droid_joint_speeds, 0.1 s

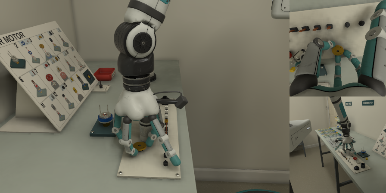R joints -52 62 89 0 29 0, 406 443 871, 0 0 -100, 62 79 0, 33, tips 0 -24 147, 109 -35 132, 14 20 147, -14 20 147, -112 -37 130. Torso joints 861. Camera 161 889 1212, 42 -82 -39, -90 -44 -3

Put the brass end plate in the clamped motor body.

[0.00, 0.00, 0.00, 0.00, 0.00, 0.00, 0.82, 0.000, -0.001, -0.014, 0.000, 0.000, 0.000, 0.001, 0.002, -0.014, -0.001, 0.001, -0.015, 0.011, -0.001, 0.012, 0.000]
